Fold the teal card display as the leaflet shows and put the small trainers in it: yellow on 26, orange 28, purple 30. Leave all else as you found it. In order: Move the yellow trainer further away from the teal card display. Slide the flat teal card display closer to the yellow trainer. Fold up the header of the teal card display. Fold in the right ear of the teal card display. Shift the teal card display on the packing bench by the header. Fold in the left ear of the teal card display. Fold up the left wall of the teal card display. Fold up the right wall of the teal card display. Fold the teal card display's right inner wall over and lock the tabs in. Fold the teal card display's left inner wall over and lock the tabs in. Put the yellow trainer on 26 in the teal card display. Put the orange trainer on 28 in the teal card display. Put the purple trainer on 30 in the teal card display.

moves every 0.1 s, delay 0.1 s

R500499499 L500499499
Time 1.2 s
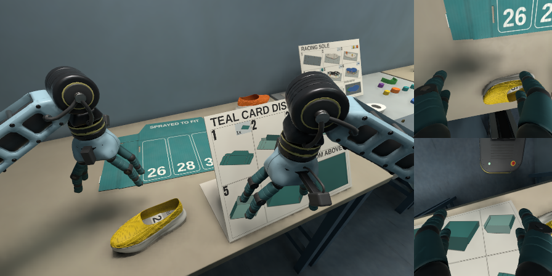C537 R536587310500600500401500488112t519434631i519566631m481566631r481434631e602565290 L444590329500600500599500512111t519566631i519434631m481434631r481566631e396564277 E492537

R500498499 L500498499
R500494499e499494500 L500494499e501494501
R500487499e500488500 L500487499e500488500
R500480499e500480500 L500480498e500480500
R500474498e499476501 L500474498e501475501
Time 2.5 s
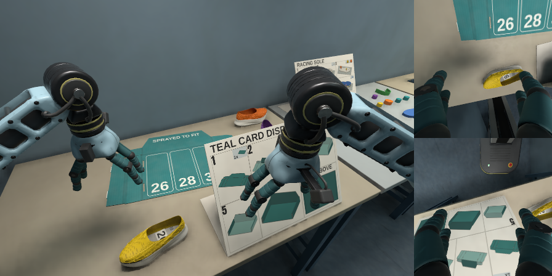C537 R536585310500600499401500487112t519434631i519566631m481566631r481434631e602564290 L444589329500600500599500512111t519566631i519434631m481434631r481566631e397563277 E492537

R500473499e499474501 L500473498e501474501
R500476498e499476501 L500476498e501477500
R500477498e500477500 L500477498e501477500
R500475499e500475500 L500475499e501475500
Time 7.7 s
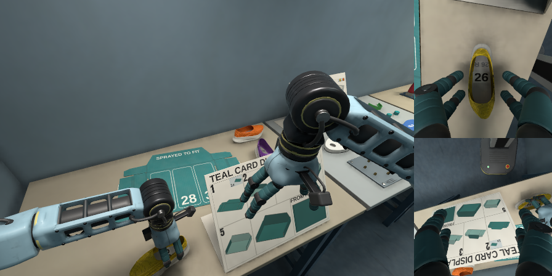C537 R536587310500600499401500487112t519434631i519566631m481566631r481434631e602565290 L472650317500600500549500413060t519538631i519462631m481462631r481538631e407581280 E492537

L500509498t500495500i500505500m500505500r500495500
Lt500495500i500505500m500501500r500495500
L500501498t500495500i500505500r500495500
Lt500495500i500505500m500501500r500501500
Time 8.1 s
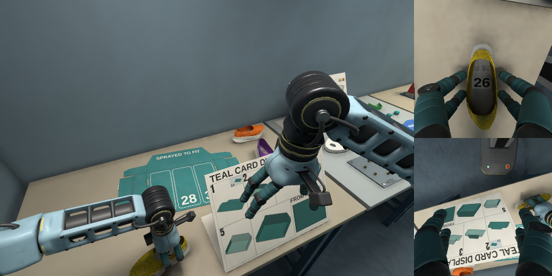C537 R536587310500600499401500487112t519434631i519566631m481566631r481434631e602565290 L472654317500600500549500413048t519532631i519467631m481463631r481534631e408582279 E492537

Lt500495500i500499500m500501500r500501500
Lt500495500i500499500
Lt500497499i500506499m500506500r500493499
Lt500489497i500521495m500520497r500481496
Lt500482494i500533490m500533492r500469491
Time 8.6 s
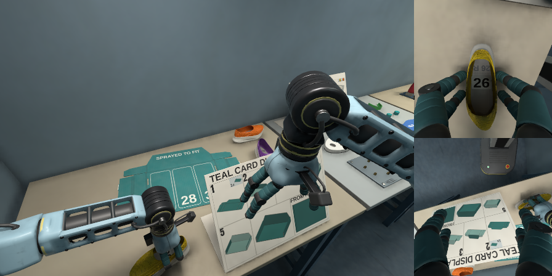C537 R536587310500600499401500487112t519434631i519566631m481566631r481434631e602565290 L472654317500600500549500413043t519527631i519467631m481462631r481533631e407582279 E492537

Lt500479493i500535488m500536490r500467489
Li500533488
Lm500534490
L500497499
L500492499
L500483499
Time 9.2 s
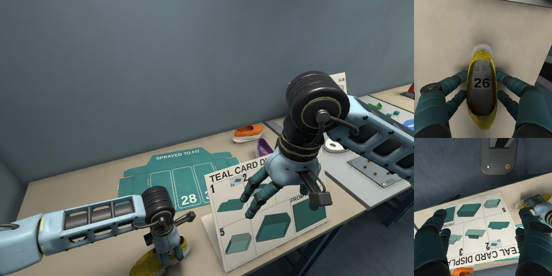C537 R536587310500600499401500487112t519434631i519566631m481566631r481434631e602565290 L472654317500600500549500413039t519526631i519470631m481465631r481531631e407582279 E492537

L500472499
L499460499
L500451498
L505450494500502500500
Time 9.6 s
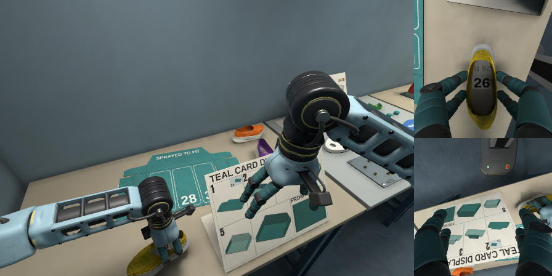C537 R536587310500600499401500487112t519434631i519566631m481566631r481434631e602565290 L472644317500600501549501413039t519526631i519470631m481465631r481531631e406579279 E492537

L512455488499504500500
L523459479499506500500
L531463473499508501500
L535471469500508501500
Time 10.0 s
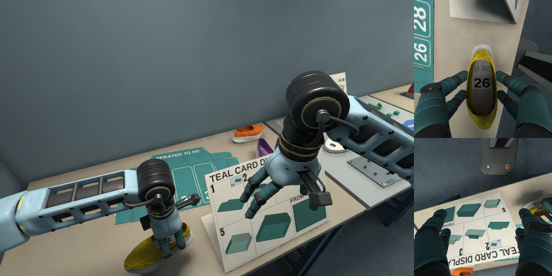C537 R536587310500600499401500487112t519434631i519566631m481566631r481434631e602565290 L477628312501600500545500411039t519526631i519470631m481465631r481531631e406573281 E492537

L532481471500507500500
L521490480
L510496490
L502499496
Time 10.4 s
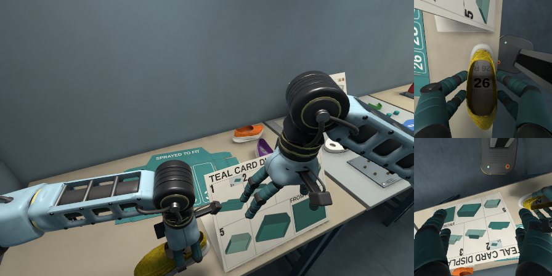C537 R536587310500600499401500487112t519434631i519566631m481566631r481434631e602565290 L487622304500600501538501408039t519526631i519470631m481465631r481531631e412571285 E492537

hold
hold
E501502
E510517
E524540
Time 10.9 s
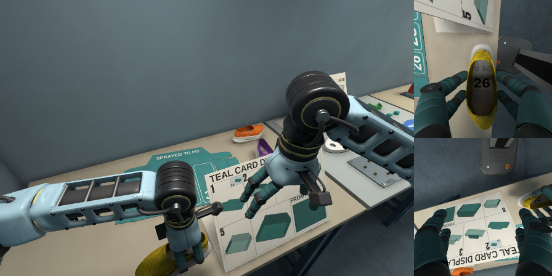C537 R536587310500600499401500488112t519434631i519566631m481566631r481434631e602565290 L487622304500600500538500408039t519526631i519470631m481465631r481531631e413571286 E492537

E535559
E535559
E524541
hold
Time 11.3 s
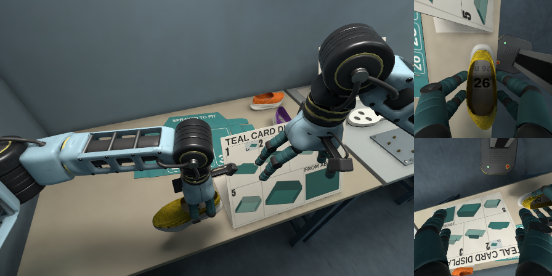C548 R545583307500600499400500499112t519434631i519566631m481566631r481434631e608560280 L496618306500600500527500404039t519526631i519470631m481465631r481531631e420567297 E499548

hold
hold
hold
hold
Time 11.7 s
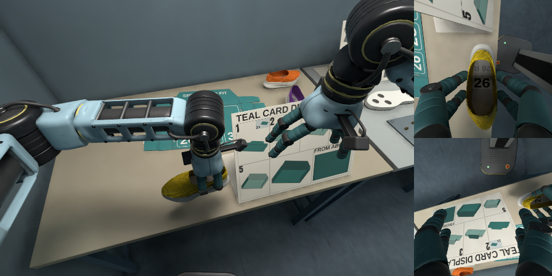C552 R549581306500600499400500503112t519434631i519566631m481566631r481434631e611559276 L499616307500600500523500403039t519526631i519470631m481465631r481531631e423565301 E501552

hold
L499515499
L499531499
L498545499
L499550499500499500500
L499550499
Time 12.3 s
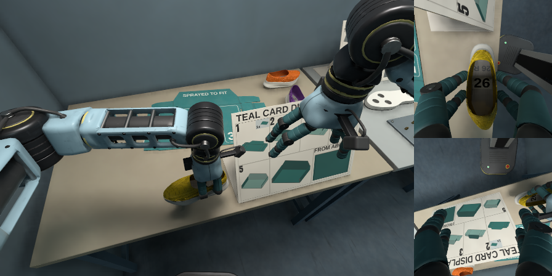C552 R549581306500600500400500503112t519434631i519566631m481566631r481434631e610559276 L499625308500600500523500403039t519526631i519470631m481465631r481531631e423569300 E501552

L499547499
L499539498
L499530499
L499521499
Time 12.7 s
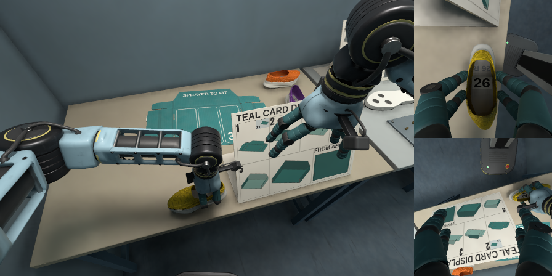C552 R549581306500600500400500503112t519434631i519566631m481566631r481434631e611559276 L499642307500600500524500403039t519526631i519470631m481465631r481531631e424576298 E501552

L499514499
L499508499
L499504499
hold
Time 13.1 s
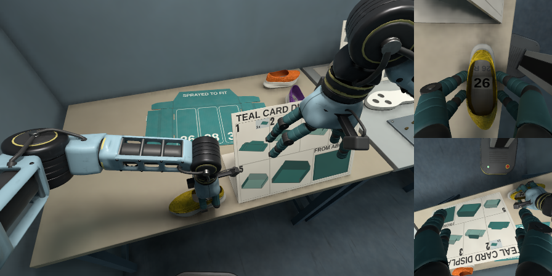C552 R549581306500600500400500503112t519434631i519566631m481566631r481434631e611559276 L499648308500600500524500403039t519526631i519470631m481465631r481531631e424578297 E501552

hold
hold
R507492499500493500500 Lt500485495i500525492m500526493r500475493
R517487499500485500500e511488488 L499496499t500495499i500509499m500509499r500491499
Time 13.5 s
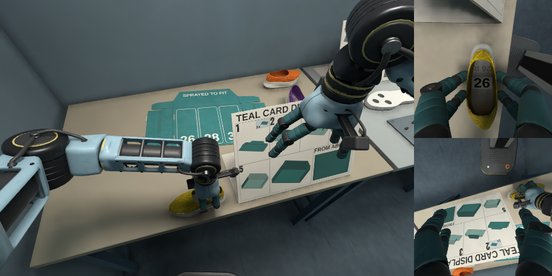C552 R549581306500600499400500503112t519434631i519566631m481566631r481434631e611559276 L499648308500600500524500403039t519526631i519470631m481465631r481531631e424578297 E501552

R529485499500476500500e518482478 L499490499t500501500i500499500m500499500r500501500
R537489498500470500500e524480468 L500482499t500503500i500497500m500497500r500503500
R545494498500465499500e525480460 L500471499t500505500i500495500m500495500r500505500e499494502
R549498499501460499500e523484457 L500461499t500518500i500485500m500485500r500515500e498486505
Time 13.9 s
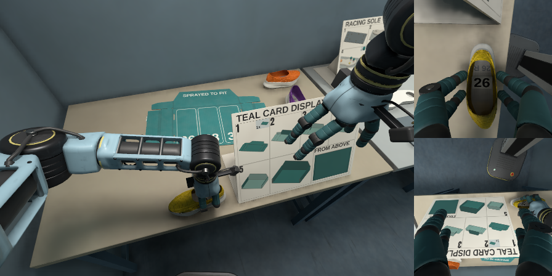C552 R559577306499600499403499474112t519434631i519566631m481566631r481434631e616554269 L499645307500600500524500403044t519529631i519468631m481462631r481534631e424577298 E501552

R551501499501458499500 L499452499t500516500i500487500m500489500r500511500
R551503499501457500500 L500448500t500511500i500491500m500496500r500507500
R548506499500460499500 L503448504500497501500m500502500
R544509499500464499500 L508451509500494501500
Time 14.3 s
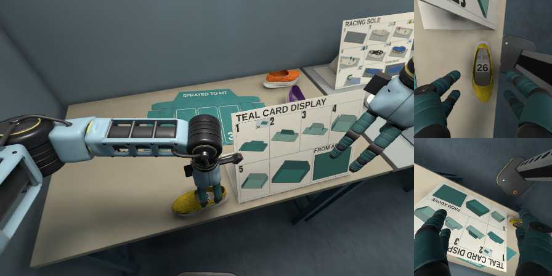C552 R577578306499600500428499431112t519434631i519566631m481566631r481434631e623550254 L499628308501600501524500403072t519544631i519456631m481453631r481544631e422571300 E501552

R536513499500469498500 L514450516499490500500m500502500
R528516499500475499500 L519448522499487500500
R516513499501484499500 L523445527500485500500
R507507499 L526444530500484500500
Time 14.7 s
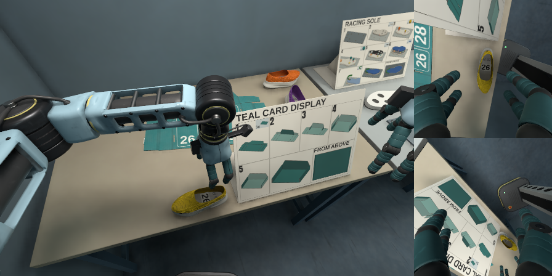C552 R589582306499600500457499410112t519434631i519566631m481566631r481434631e625550244 L504611314500600500536500407072t519544631i519456631m481455631r481544631e427564303 E501552

L527445531501484500500e537467506
Re501500501 L526449530501485500500e537462503
L524458529501487500500e536467500
L522468526501489500500e533474497
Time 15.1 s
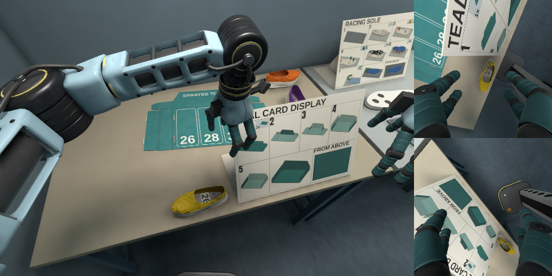C552 R591584306500600501460500408112t519434631i519566631m481566631r481434631e626550241 L514592325500600500553500415072t519544631i519456631m481455631r481544631e440553305 E501552

L515481517501493499500
R499499499 L507491508
hold
L498499499
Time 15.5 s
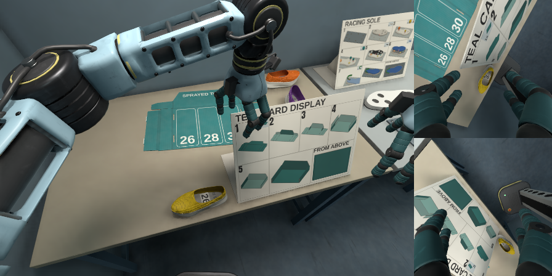C552 R590584306500600501460501408112t519434631i519566631m481566631r481434631e625550241 L519586331500600500560500420072t519544631i519456631m481455631r481544631e448546304 E501552

hold
hold
hold
R499499498
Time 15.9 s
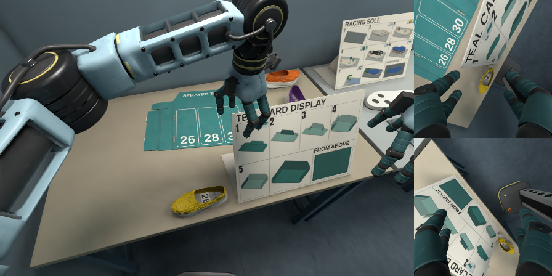C552 R591584306500600501460501408112t519434631i519566631m481566631r481434631e626550241 L519586331500600500560500420072t519544631i519456631m481455631r481544631e448546304 E501552

R498499498
hold
hold
hold
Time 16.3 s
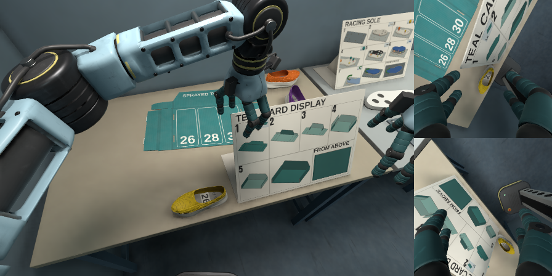C552 R590584306500600501460501408112t519434631i519566631m481566631r481434631e626550241 L519586331500600500560500420072t519544631i519456631m481455631r481544631e448546304 E501552

hold
Lt500501500i500499500m500499500r500501500
Lt500507501i500493501m500494501r500507501
Lt500514501i500486501m500486501r500514501
Lt500518500i500481500m500482500r500519500
Lt500515499i500484499m500484499r500516499
hold
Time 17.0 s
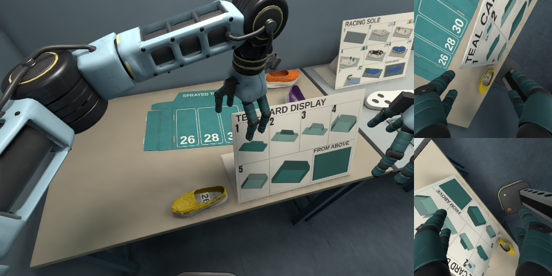C552 R590584306500600501460501408112t519434631i519566631m481566631r481434631e626550241 L519586331500600500560500420097t519557632i519444632m481444632r481556632e448546304 E501552

hold
hold
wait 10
B501500502
B502499509
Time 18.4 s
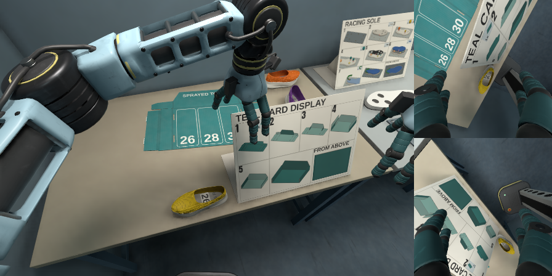C552 R590584306500600501460501408112t519434631i519566631m481566631r481434631e626550241 L519586331500600500560500420111t519566631i519434631m481433631r481566631e448546304 E501552

B504497518
B507495529
B510494538
B512493547
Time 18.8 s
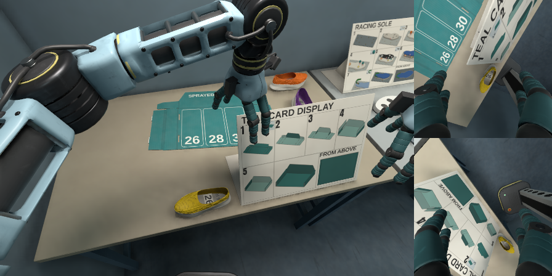C552 R590583306500600501460501408112t519434631i519566631m481566631r481434631e626550242 L519586331500600500560500420111t519566631i519434631m481434631r481566631e448546305 E501552

B514492555
B516491563
B517490569
B518489575
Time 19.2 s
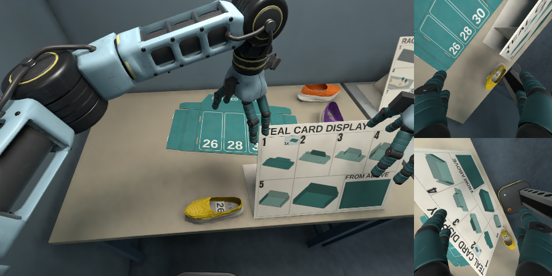C552 R590584306500600501460500408112t519434631i519566631m481566631r481434631e625550242 L519586331500600500560500420111t519566631i519434631m481434631r481566631e448546304 E501552

B520488579
B521488582
B521488583
R498499499 B521488584
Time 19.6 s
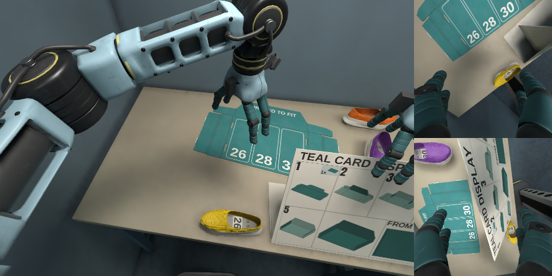C552 R590584306500600501460501408112t519434631i519566631m481566631r481434631e625550242 L519586331500600500560500420111t519566631i519434631m481434631r481566631e448546304 E501552

B521488583
B521489581
B520489578
B518490574
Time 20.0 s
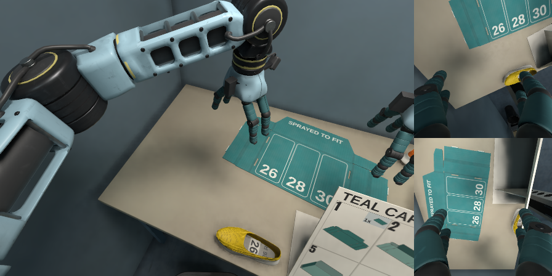C552 R590584306500600501460500408112t519434631i519566631m481566631r481434631e625550241 L519586331500600500560500420111t519566631i519434631m481434631r481566631e448546304 E501552

B517490568
B515491561
B513492554
B511493546
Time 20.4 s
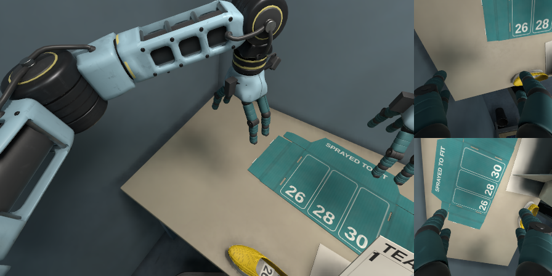C552 R590584306500600500460500408112t519434631i519566631m481566631r481434631e626550241 L519586330500600500560500420111t519566631i519434631m481434631r481566631e448546304 E501552

B509494536
B507496527
B505497517
hold
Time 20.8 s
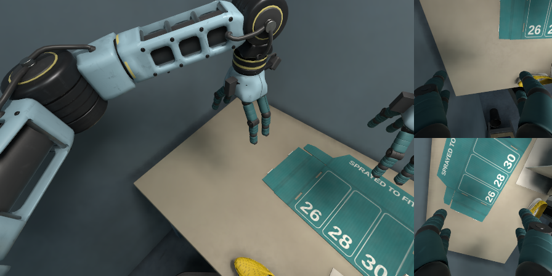C552 R590584306500600500460500408112t519434631i519566631m481566631r481434631e626550241 L519586330500600500560500420111t519566631i519434631m481434631r481566631e448546304 E501552

hold
hold
hold
hold
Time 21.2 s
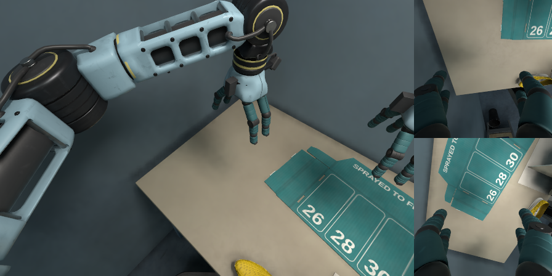C552 R590583306500600501460501408112t519434631i519566631m481566631r481434631e626550241 L519586330500600500560500420111t519566631i519434631m481434631r481566631e448546304 E501552

hold
hold
hold
hold
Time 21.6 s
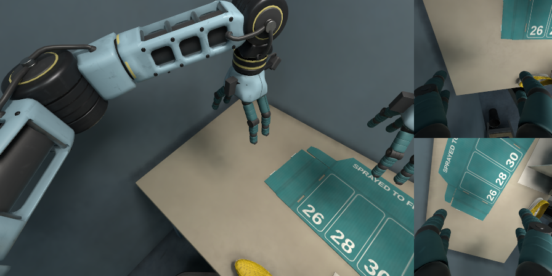C552 R590584306500600501460500408112t519434631i519566631m481566631r481434631e626550241 L519586331500600500560500420111t519566631i519434631m481434631r481566631e448546304 E501552

E498500
E481500
E451500
E418500
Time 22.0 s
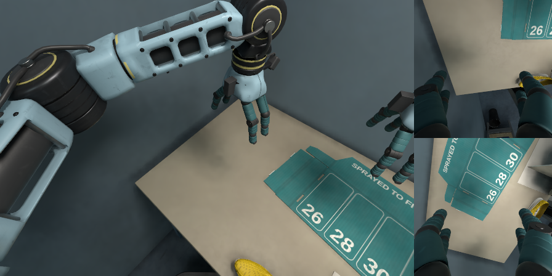C552 R589584307500600501462501408112t519434631i519566631m481566631r481434631e625550243 L517586331500600500561500421111t519566631i519434631m481434631r481566631e447546303 E500552

E395500
E390500
E407500
E440500
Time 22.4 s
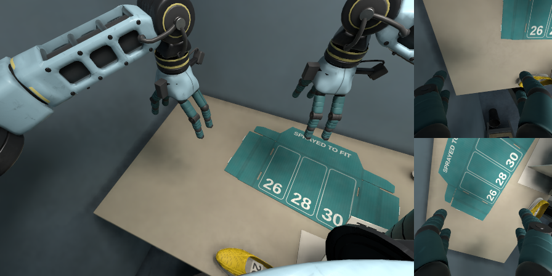C552 R554584335500600501498501400112t519434631i519566631m481566631r481434631e612550289 L479586331500600500586500449111t519566631i519434631m481434631r481566631e424546279 E478552

hold
hold
hold
hold
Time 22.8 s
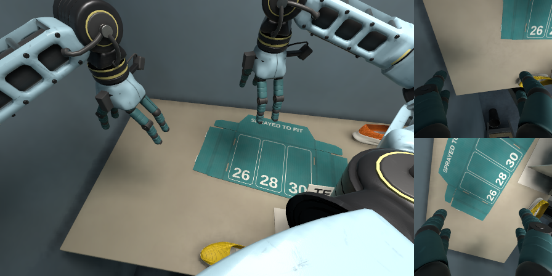C552 R531584344500600500519501402112t519434631i519566631m481566631r481434631e597550311 L459586324500600500595500467111t519566631i519434631m481434631r481566631e415546262 E467552

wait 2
R500505512t500506500i500494500m500494500r500506500
R502512526t500512500i500488500m500488500r500512500
R509523533t500512500
R517532532t500511500i500489500m500489500r500511500
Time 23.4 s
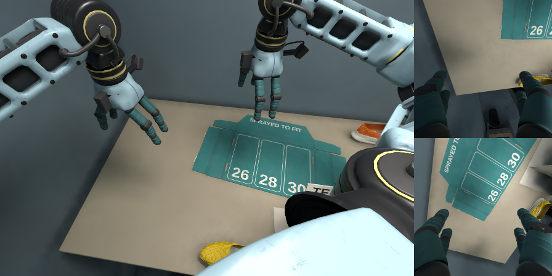C552 R531585348500600500519500402105t519440631i519561632m481561632r481439632e596551313 L458586324500600500595500468111t519566631i519434631m481434631r481566631e415546262 E466552

R526541527t500502500i500496500m500497500r500503500
R533547522501499500500t500514501i500479501m500479501r500521501
R537553517t500503500i500496500m500496500r500504500
R538558513t500501500i500501500m500500499r500500499
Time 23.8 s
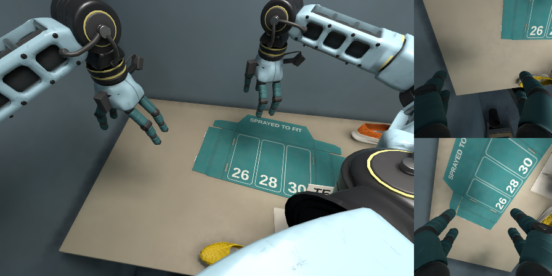C552 R539598359499600499520499402083t519450632i519550632m481550632r481450632e598551310 L459586324500600500595500468111t519566631i519434631m481434631r481566631e415546262 E466552

R538562508t500497499i500505499m500505499r500495499
R536564504i500503499m500503499r500497499
R533563498501499499500
R530561494
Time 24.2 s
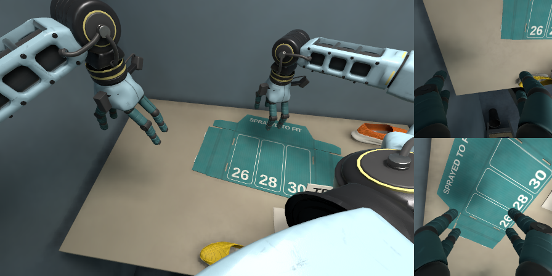C552 R551620363499600499520499402080t519452631i519548632m481548631r481452631e601551306 L458586324500600500595500468111t519566631i519434631m481434631r481566631e415546262 E466552

R525557490
R520553488
R516548486
R511544485
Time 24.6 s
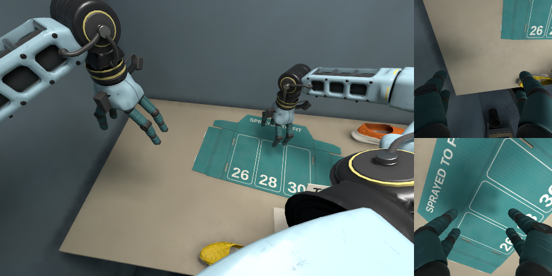C552 R561640361500600499521499402080t519452631i519548631m481548631r481452631e602552305 L458586324500600500595500468111t519566631i519434631m481434631r481566631e415546262 E466552

R507537488
R503530492
R501520496
R500513498
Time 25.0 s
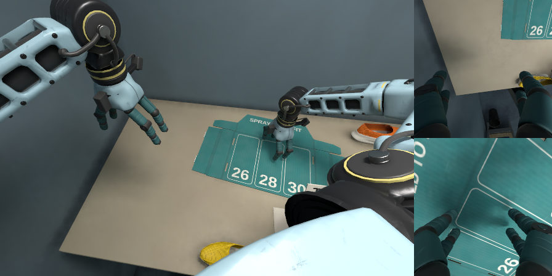C552 R563654357500600500521500402080t519452631i519548631m481548631r481452631e601555306 L458586324500600500595500468111t519566631i519434631m481434631r481566631e415546262 E466552

R500507499
R500505499
hold
hold
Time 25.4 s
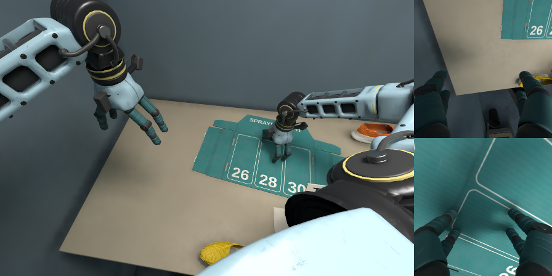C552 R564658357500600500521500402080t519452631i519548631m481548631r481452631e600556308 L458586324500600500595500468111t519566631i519434631m481434631r481566631e415546262 E466552

Rt500499500
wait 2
R499504499
R498504500
R495504501
R493504502
